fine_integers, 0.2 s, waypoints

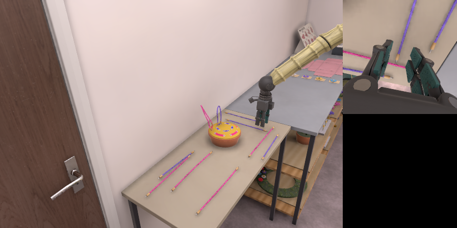R 705 -440 61, 3 0 -100, -3 -100 0, 39. Base. Camera 282 865 847, 56 -68 -48, -79 -61 -8
70508,-44025,6112,-31375,455,-479,3948,0,0,0

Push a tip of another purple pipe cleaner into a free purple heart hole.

70318,-44070,3230,-31374,454,-477,2048,11,0,4
